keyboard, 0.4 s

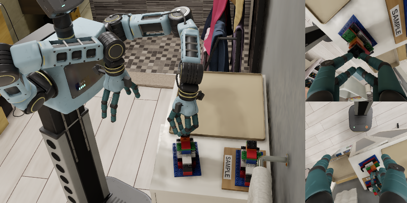R -166 777 918, 0 100 0, 55 0 83, 112, tips 19 -66 131, 19 66 131, -19 66 131, -19 -66 131. L 23 916 921, -18 96 -19, 71 0 -70, 14, tips 19 15 131, 19 -15 131, -19 -8 128, -19 8 128. Base. Camera 1062, -5 64 76, 100 8 0

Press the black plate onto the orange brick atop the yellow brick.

L> f6 x14 thumb 0 1 0 middle 0 -1 0 ring 0 2 1
